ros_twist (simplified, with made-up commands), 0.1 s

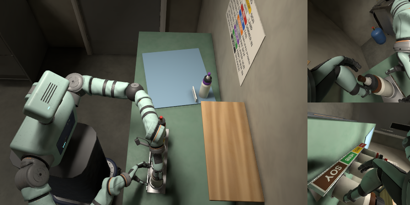R 516 -74 95, 84 9 -53, -11 99 0, 73, tips 13 -4 105, 17 81 105, 3 82 106. L 565 -82 221, 0 0 -100, -40 91 0, 55, tips 13 -5 105, 20 -73 106, 5 -73 106. Base. Camera 621 -439 1306, -11 54 -83, 98 20 0

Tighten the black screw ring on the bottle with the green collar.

right_twist: {linear: {x: -0.030, y: 0.124, z: -0.003}, angular: {x: 0.00, y: 0.00, z: 0.00}}
right_gripper: {position: 0.073}
right_thumb: {thumb_x: 0.000, thumb_y: 0.000, thumb_z: 0.000}
right_index: {index_x: 0.000, index_y: 0.000, index_z: 0.000}
right_middle: {middle_x: 0.000, middle_y: 0.000, middle_z: 0.000}
left_twist: {linear: {x: 0.000, y: 0.017, z: 0.095}, angular: {x: -0.03, y: -0.02, z: 1.17}}
left_gripper: {position: 0.055}
left_thumb: {thumb_x: 0.000, thumb_y: 0.000, thumb_z: 0.000}
left_index: {index_x: 0.000, index_y: 0.000, index_z: 0.000}
left_middle: {middle_x: 0.000, middle_y: 0.000, middle_z: 0.000}
cmd_vel: {linear: {x: 0.000, y: 0.000}, angular: {z: 0.00}}
